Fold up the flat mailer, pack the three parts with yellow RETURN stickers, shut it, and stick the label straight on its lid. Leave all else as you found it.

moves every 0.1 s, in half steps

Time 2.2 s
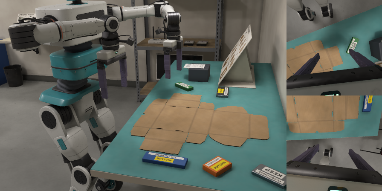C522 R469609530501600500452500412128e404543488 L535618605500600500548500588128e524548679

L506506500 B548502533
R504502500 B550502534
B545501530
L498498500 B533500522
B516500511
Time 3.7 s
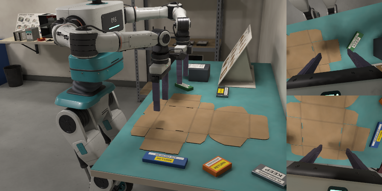C522 R512623525499600500465500406103e451549481 L543624599500600499536501593112e541550675

R564604489500496498500 L399534434496496502500
R544608491500496498500 L403538436496496502500
R522590496e522532516 L417554444496496502500
R508562498e512520510 L435564457
R502530500e500516502 L463542477
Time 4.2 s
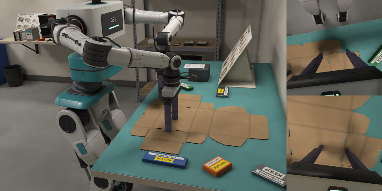C522 R522646523500600500468500405100e460558486 L517638583499600496533504594100e541558657

Re498512500 L490514490
R500522500500500500500
hold
hold
hold
hold
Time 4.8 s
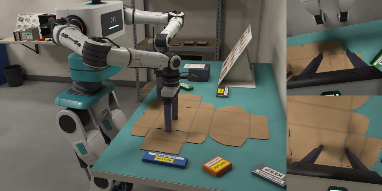C522 R522646523500600500468500405100e459558486 L517639583499600496533504594100e541560656

L504502500500498500500
hold
L504502498
hold
hold
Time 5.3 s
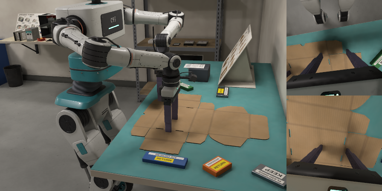C522 R522646523500600500468500405100e459558486 L517639583499600496532504595100e541560656

L502520496
L502538494
L502538494
L500526492
L498514484
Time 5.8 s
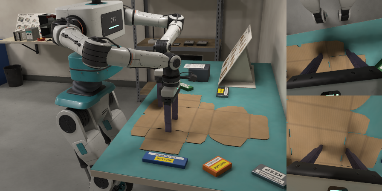C522 R522646523500600500468500405100e459558486 L517646581499600496532504595101e540563654

L493502476
L494492480
L498480486
L498468484
L496464482
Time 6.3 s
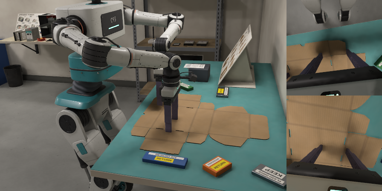C522 R522646523500600500468500405100e459558486 L517641579499600498532502595102e540562651

L494464478
L496472478
L502498498
L508526518
L508546520e503516528
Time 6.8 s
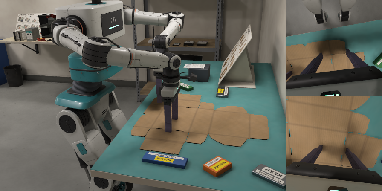C522 R522646523500600500468500405100e459558486 L517640580499600496532504595100e540560652

L506548510
L500530494
L498506486
L498486486
L500470486496500502500
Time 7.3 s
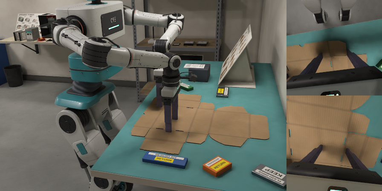C522 R522646523500600500468500405100e459559486 L516644579499600496532504595101e540562652

L495452476494500502500
L489440460490500502500
L483442442486500504500
L478454428482502506500
L476472423478502508500
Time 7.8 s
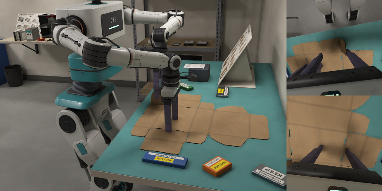C522 R522646523500600500468500405100e459559486 L512630566495599485532516593100e540558648

L478488426474500509500
L480512432474500509500
L483532440476500509500
L487550456482500506500
L491554472488500504500
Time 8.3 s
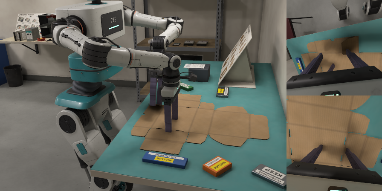C522 R522646523500600500468500405100e459559486 L507635551489594467530535589100e538566645

L498538486
L502506496500500500500
L506464512510500498500
L515424530522500494500
L533420551528500491500
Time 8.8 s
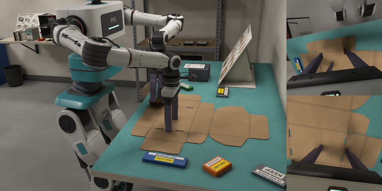C522 R522646523500600500468500405100e459559486 L509628554492597475531526591100e538562642

L552442567528500491500
L572478578526500491500
L582506582522500494500
L582526580516500496500
L578538578512500498500
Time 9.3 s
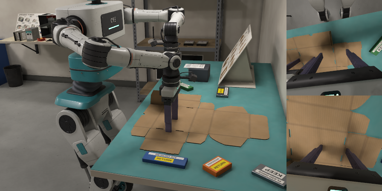C522 R522646523500600500468500405100e459559486 L528627576498600494532506594100e541554652

L576544576
L574548572
L572550572
L567546567
L543530541
